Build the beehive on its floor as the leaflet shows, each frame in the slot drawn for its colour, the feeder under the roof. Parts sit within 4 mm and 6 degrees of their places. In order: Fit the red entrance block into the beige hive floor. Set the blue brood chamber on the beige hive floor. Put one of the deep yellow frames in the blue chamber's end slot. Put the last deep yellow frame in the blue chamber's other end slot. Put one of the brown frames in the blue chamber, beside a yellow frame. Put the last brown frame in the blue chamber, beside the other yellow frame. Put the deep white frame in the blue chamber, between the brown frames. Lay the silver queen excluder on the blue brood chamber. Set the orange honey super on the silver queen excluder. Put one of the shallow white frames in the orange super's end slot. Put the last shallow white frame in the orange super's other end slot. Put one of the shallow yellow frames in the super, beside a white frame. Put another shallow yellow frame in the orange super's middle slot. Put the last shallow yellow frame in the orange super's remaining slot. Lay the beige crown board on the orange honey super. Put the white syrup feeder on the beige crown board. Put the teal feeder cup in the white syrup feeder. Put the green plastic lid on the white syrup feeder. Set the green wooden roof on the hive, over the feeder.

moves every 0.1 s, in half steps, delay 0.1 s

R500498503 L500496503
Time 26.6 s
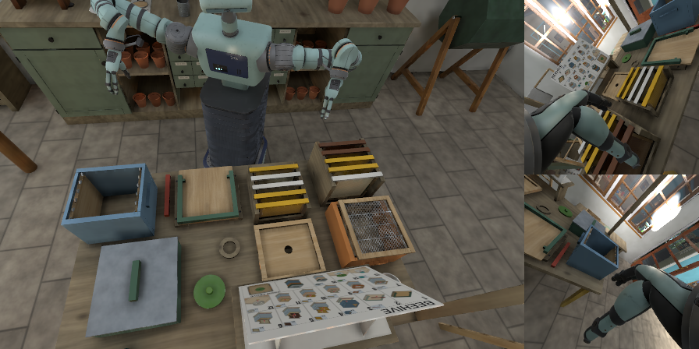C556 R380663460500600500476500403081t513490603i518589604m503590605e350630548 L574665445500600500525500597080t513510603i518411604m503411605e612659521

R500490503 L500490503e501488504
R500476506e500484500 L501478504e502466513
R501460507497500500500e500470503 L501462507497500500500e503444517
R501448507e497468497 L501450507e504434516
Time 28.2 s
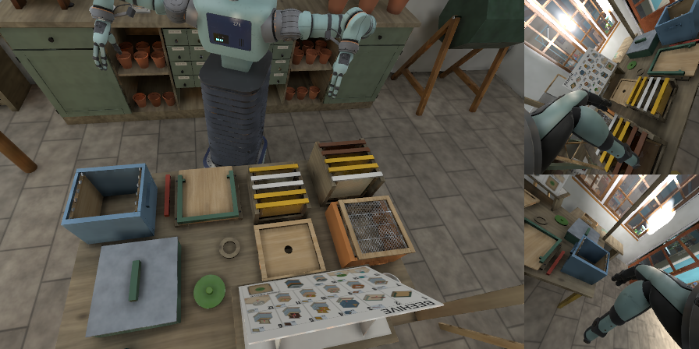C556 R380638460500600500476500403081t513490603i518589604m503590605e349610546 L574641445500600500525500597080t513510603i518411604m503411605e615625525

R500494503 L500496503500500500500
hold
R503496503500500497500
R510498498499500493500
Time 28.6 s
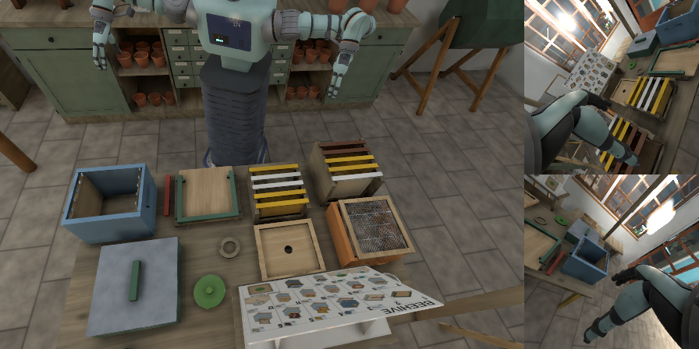C556 R380638460501600500476500403081t513490603i518589604m503590605e349610546 L574641445500600500525500597080t513510603i518411604m503411605e615625525

R521502496497498486500
R534506494498496476500
R545506491498498467500e499508493 L499496501
R556504488497498458500e499508493
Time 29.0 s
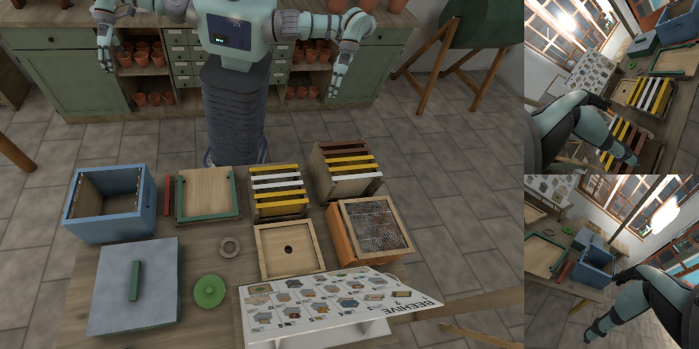C556 R386639458514599499477503403081t513490603i518589604m503590605e348612545 L574641445500600500525500597080t513510603i518411604m503411605e615625525

R568498488497500446500e497516492
R576490488499502435500e497518489
R582482485501504425500e498520484
R582468482505510415500e497524486
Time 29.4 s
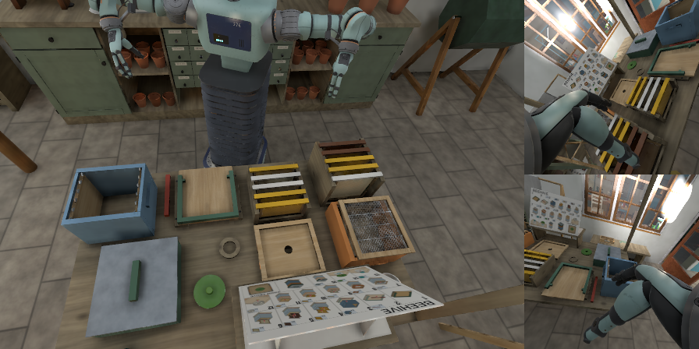C556 R405638454560580498480513403081t513490603i518589604m503590605e348616542 L574640445500600500525500597080t513510603i518411604m503411605e615625525

R576454479509516405500e496532487
R561436475513520395500e496532487
R539424468520526385500e497538489 L500496503
R511420457527532375500e498542487
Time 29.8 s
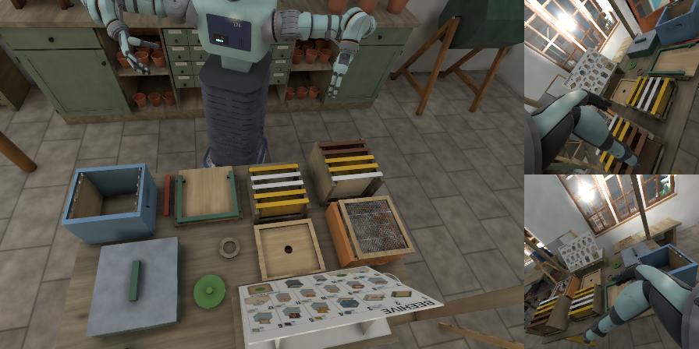C556 R420623448598516491485539409081t513490603i518589604m503590605e347623538 L574641444500600500525500597080t513510603i518411604m503411605e615625525

R474424447532538369500e499540493
R436442437541542367500e501544490
R403470430548546362500
R373504429551550362500
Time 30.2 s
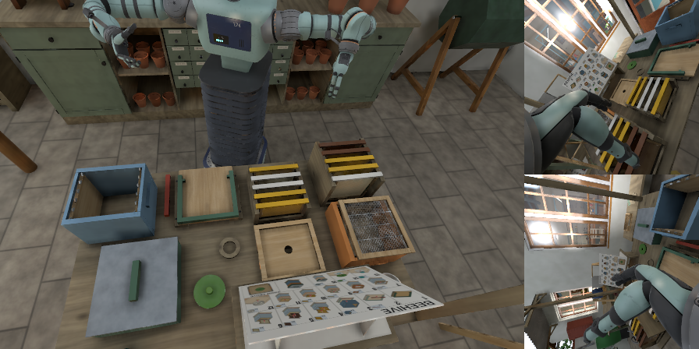C556 R407608433563437455515567427081t513490603i518589604m503590605e347632537 L574640444500600500525500597080t513510603i518411604m503411605e615625525

R352544434554556365500e503546497
R345580447555558372500e504540496
R351608464555560383500e504534496
R364624485557562393500e504524493
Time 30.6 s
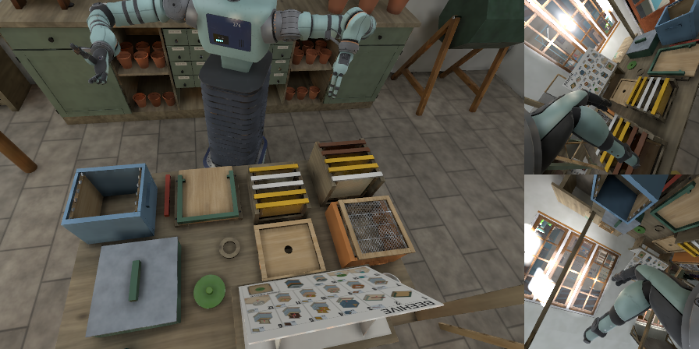C556 R376621420482440422549563440081t513490603i518589604m503590605e348639536 L574640444500600500525500597080t513510603i518411604m503411605e615625525

R381630504557558405500e504514490
R403622520557554416500e503508489
R428610531556548423500e503502486
R452596540556540429500e503498486
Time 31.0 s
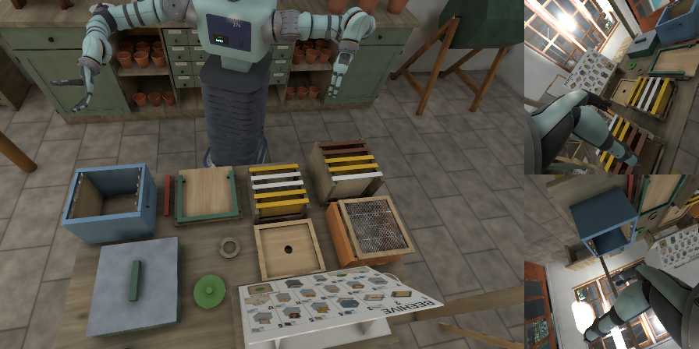C556 R348654422427515434564548440081t513490603i518589604m503590605e349643534 L574640444500600500525500597080t513510603i518411604m503411605e615625525

R474580547553534431500e503496486
R494564550549526436500e503496483
R509548548545520440500e503496483
R522534546542514443500e503496486
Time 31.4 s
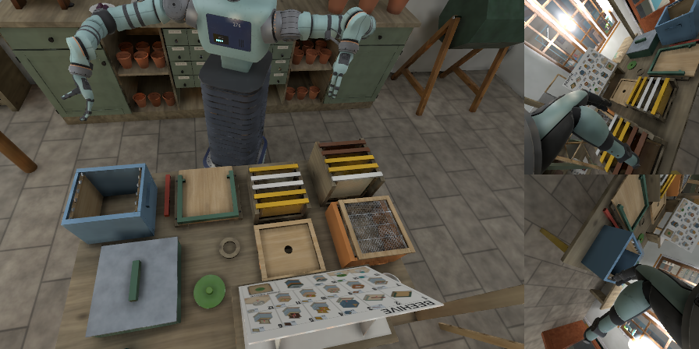C556 R346672433437569464573537442081t513490603i518589604m503590605e349642532 L574640445500600500525500597080t513510603i518411604m503411605e615625525

R529520545539508446500e503496486
R533506541533502449500e503496486
R533496535528500454500e503496489
R531488531524498459500e503496489
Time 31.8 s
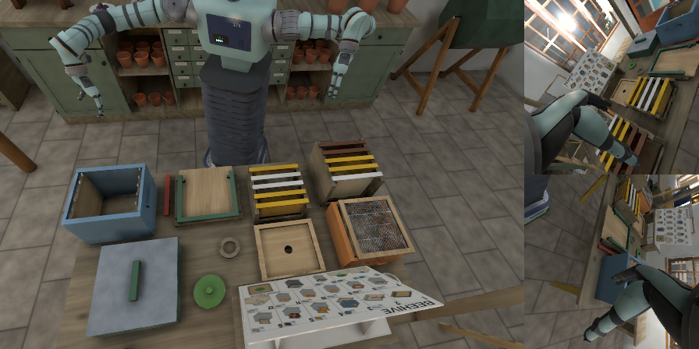C556 R354675443467593486583521448081t513490603i518589604m503590605e349641530 L574640444500600500525500597080t513510603i518411604m503411605e615625525

R527484527519496463500e503498489
R523482522514496469500
R519482518510496473500
R516484515508494477500
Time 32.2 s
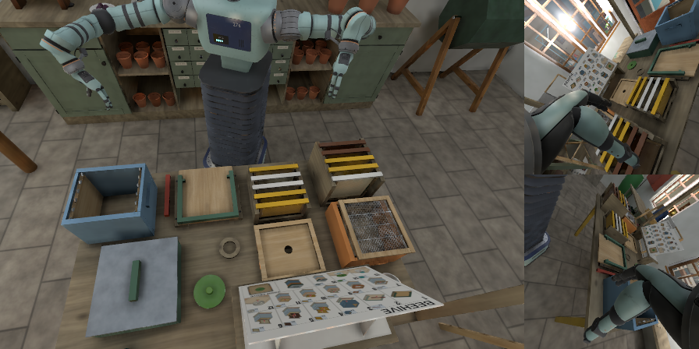C556 R360672448491600497588506452081t513490603i518589604m503590605e350640529 L574640444500600500525500597080t513510603i518411604m503411605e615625525

R511486511507496484500
R506490508504498490500
R503492506
hold
